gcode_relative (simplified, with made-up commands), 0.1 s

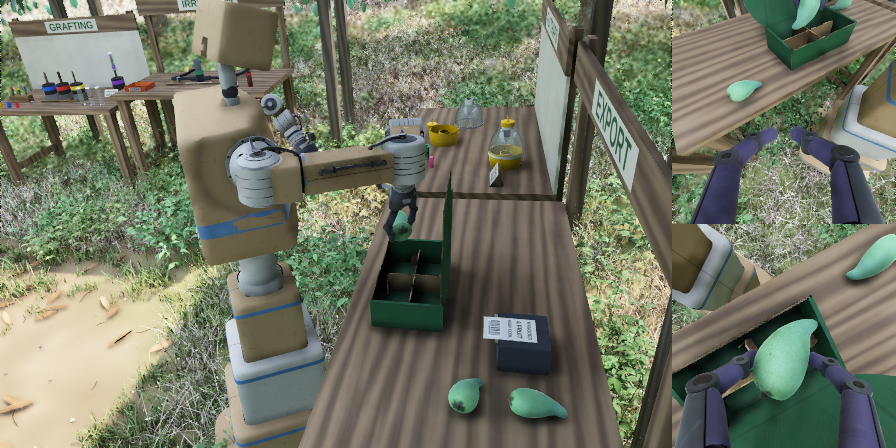R 398 -49 165, 0 19 -98, 87 48 9, 53, tips 0 -36 146, 0 33 146. L 287 340 183, 33 -64 -69, -88 -47 0, 14, tips 0 15 146, 0 -15 147. Base. Camera -63 -1249 921, 20 85 -49, 96 -28 -9

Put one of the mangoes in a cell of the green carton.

T1 G91 G1 X0.4 Y0.8 Z-0.9 A0.0 B0.0 C0.0 S38.5
T2 G91 G1 X0.5 Y1.0 Z-0.5 A0.0 B0.0 C0.0 S13.9
